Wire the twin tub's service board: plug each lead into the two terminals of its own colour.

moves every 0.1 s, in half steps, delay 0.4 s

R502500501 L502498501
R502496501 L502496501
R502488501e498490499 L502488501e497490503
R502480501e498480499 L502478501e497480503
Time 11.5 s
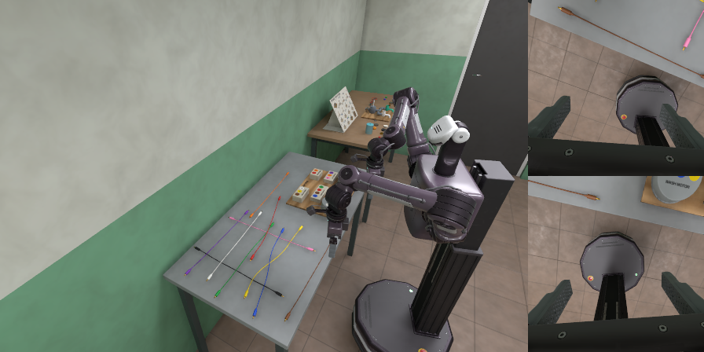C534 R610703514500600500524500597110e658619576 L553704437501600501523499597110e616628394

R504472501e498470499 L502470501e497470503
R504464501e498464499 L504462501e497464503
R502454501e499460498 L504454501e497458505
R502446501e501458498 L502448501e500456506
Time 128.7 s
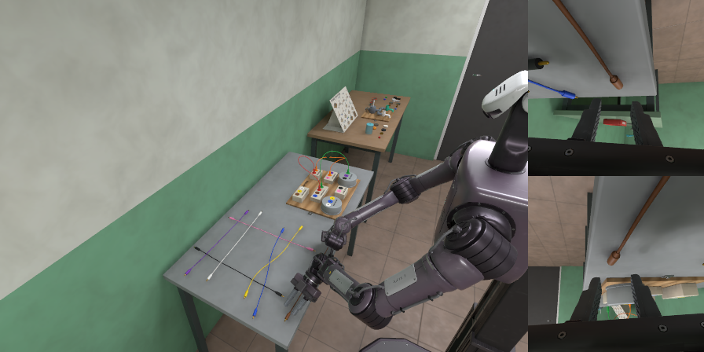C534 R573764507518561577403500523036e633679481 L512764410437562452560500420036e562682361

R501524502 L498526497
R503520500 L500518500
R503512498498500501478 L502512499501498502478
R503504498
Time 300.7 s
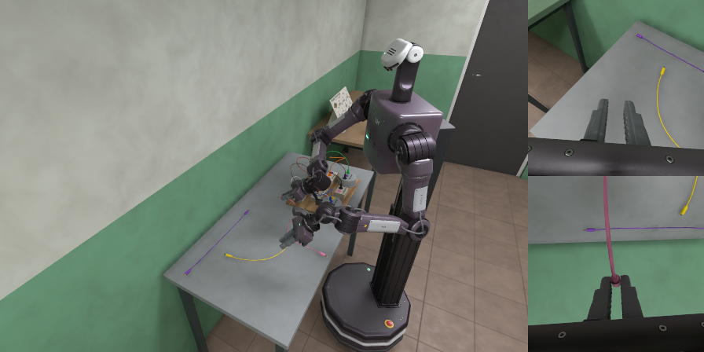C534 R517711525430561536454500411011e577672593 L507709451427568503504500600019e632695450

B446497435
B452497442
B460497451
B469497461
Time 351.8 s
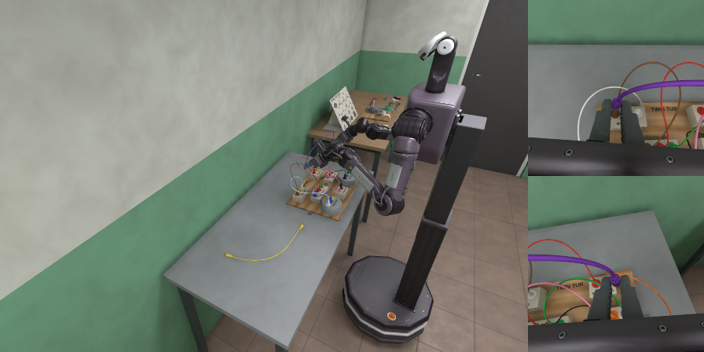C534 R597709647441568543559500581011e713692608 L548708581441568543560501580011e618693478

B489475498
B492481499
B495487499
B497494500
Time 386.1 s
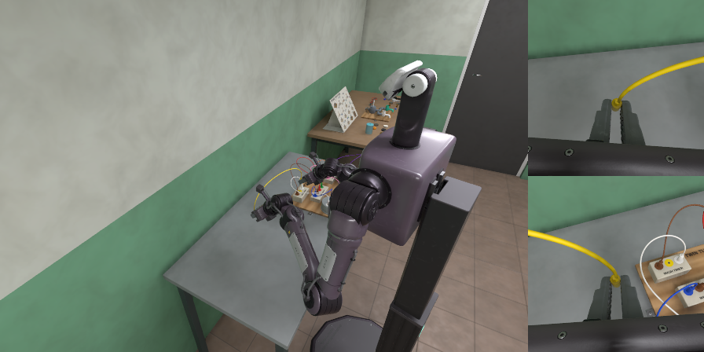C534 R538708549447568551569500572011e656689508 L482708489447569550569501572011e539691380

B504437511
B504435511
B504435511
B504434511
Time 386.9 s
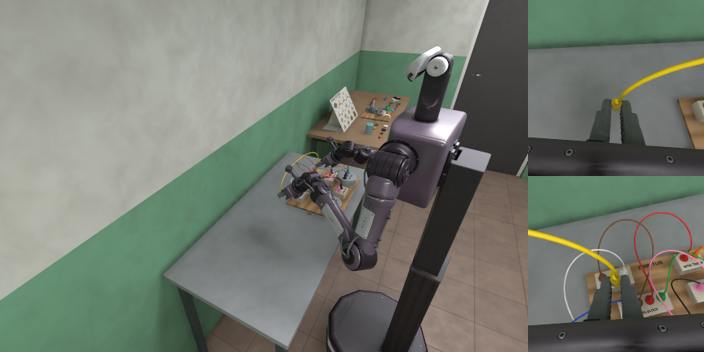C534 R563708584444568548565500576011e682689548 L510708522444569547565501576011e571691414

B503442510
B503444509
B504447509
B503451508
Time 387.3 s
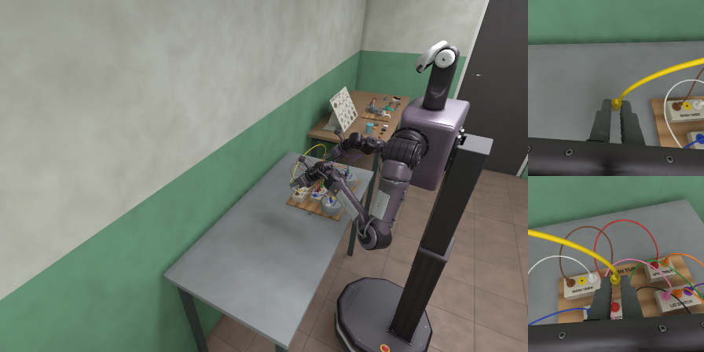C534 R576709605443568546562500578011e696689573 L526708541443569545562501579011e590691435

B503456507
B502460507
B502465506
B501470505
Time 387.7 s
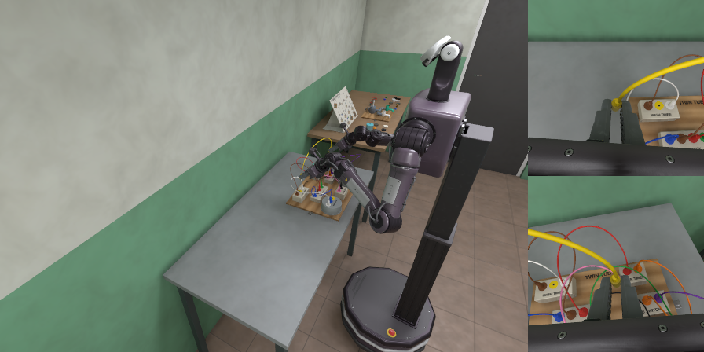C534 R587708623441568544560500580011e708689595 L539708558441569543560501580011e606691454

B501476504
B501481503
B501487502
B501493501
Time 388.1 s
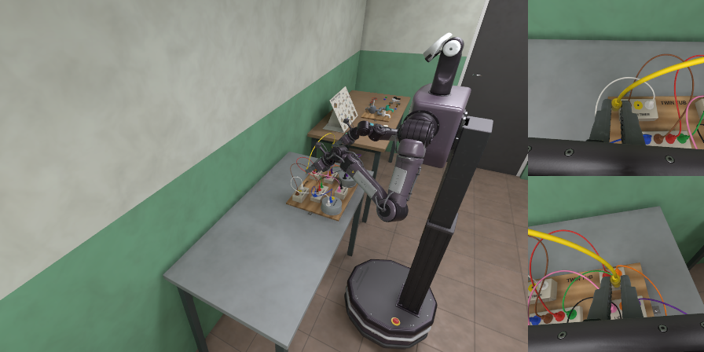C534 R596709638440568543558500581011e717689613 L548708572440569541558501582011e619691470

hold
hold
hold
hold
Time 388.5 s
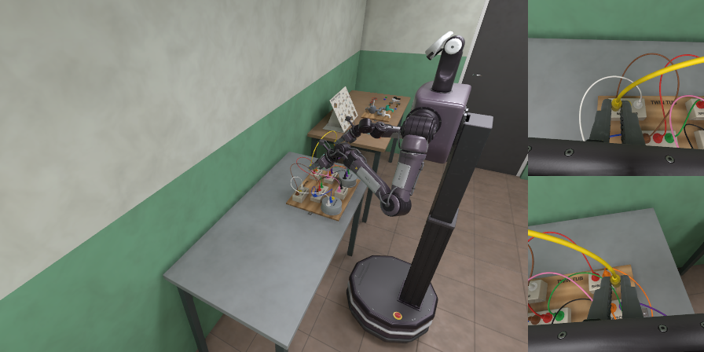C534 R599709644440568542557500582011e720689618 L552708577440569541557501582011e623691474

hold
hold
R473496490498498497500 L498498514499500498500
R441494477494496492500 L494500529498498497500
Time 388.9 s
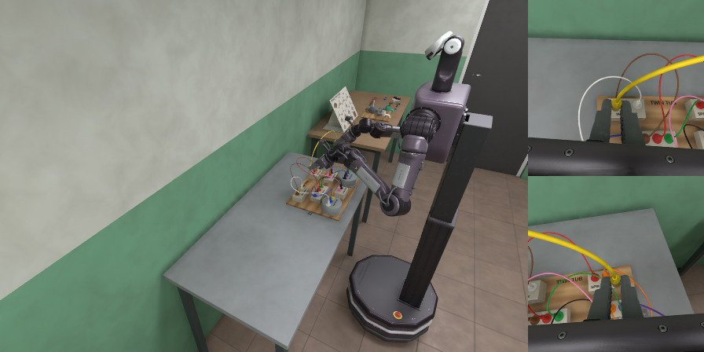C534 R598708643440568542557500582011e720689619 L551708576440569541557501582011e623691475

R408496466492494486500 L489512546495496494500
R389494458491492484500 L483526555496494491500
R401490461490492487500 L480550554494494489500
R430492470493494490500 L481576544494496489500
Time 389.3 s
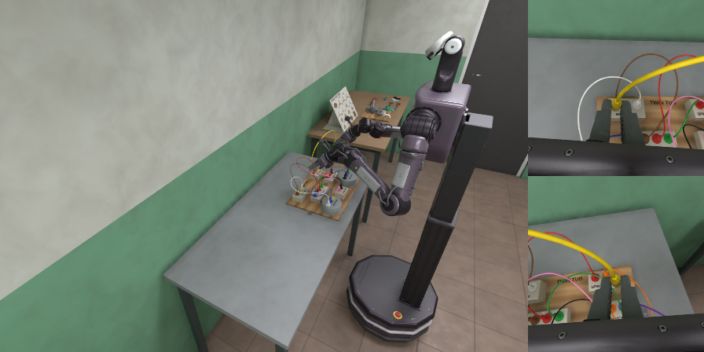C534 R596708643440569541557500582011e717690619 L552708578440569541557501582011e622691476

R470494483 L486590528496496491500
R497494492 L490598513497496492500
R506498498498500501500 L494602505498496497500
L498602501499498498500
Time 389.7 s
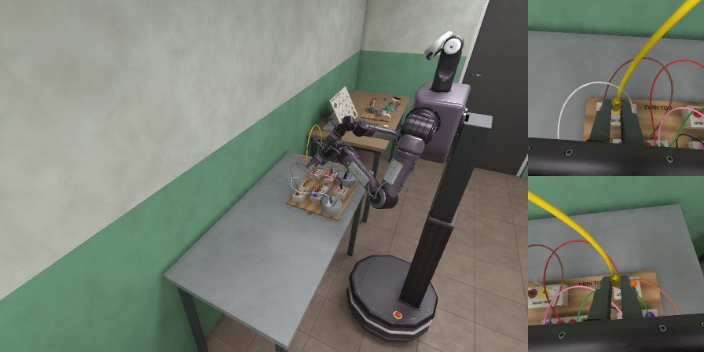C534 R572707635447578533552500585011e687691614 L547717591444575535553501585011e615693492

L496586501
R500498500 L494564502
L492534503
L492512503
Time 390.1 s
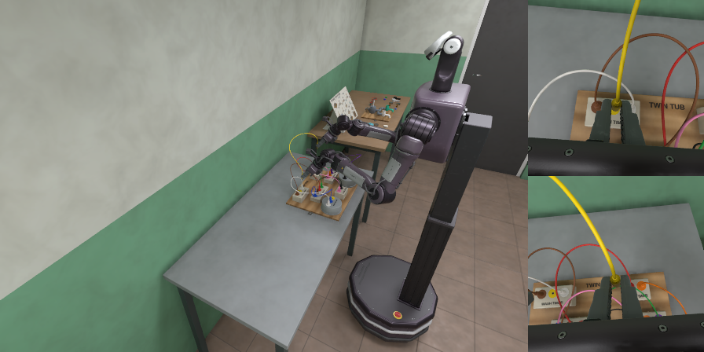C534 R570707633447579531552500586011e685691614 L544739594447579531551500586011e618694498

L495502504
L500498503
L500498500
hold
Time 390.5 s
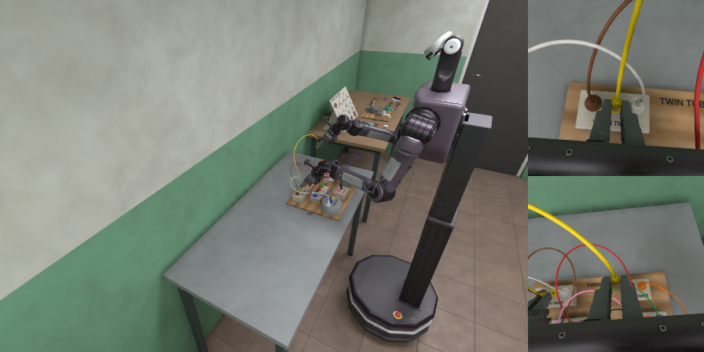C534 R570707633447579531552500586011e685691614 L542752595447579531551500586011e618694501

L502498499
hold
hold
hold
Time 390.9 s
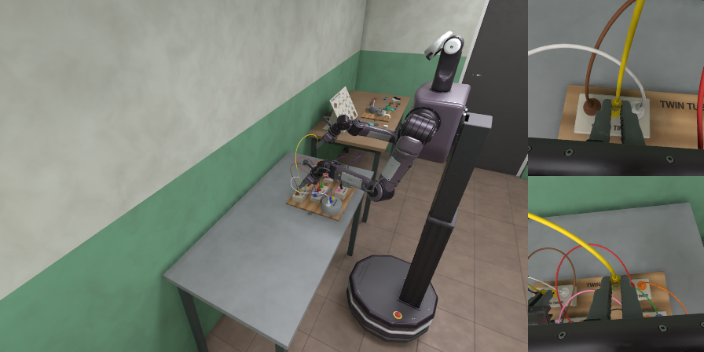C534 R570707633447579531552500586011e685691614 L542752595447579531551500586011e617693502

hold
L500498497
hold
hold
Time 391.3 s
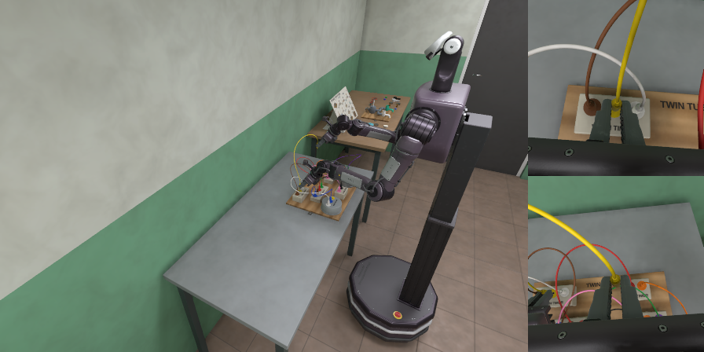C534 R570707633447579531552500586011e685691614 L542752595447579531551500586011e617693502

hold
L500502500
L500508500
L500512500
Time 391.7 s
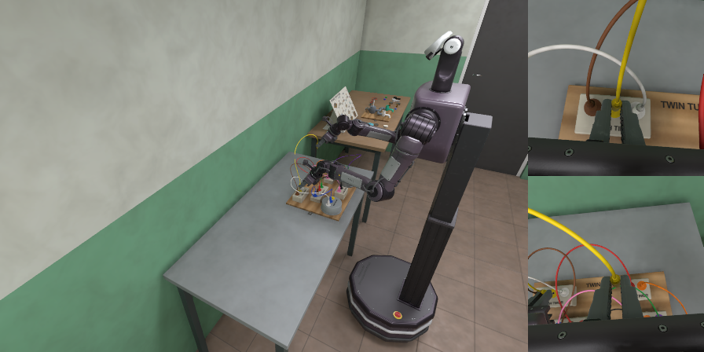C534 R570707633447579531552500586011e685691614 L541752595447579531551500586011e617693502

L502514499
L502514499
L502510499
L502504499
hold
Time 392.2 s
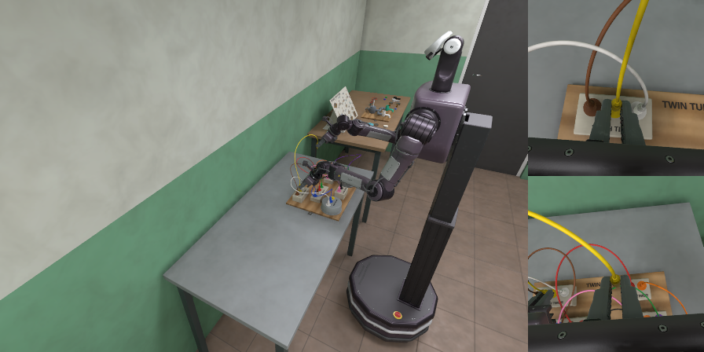C534 R570707633447579531552500586011e685691614 L541754595447579531551500586011e617693503

hold
hold
hold
L503508498
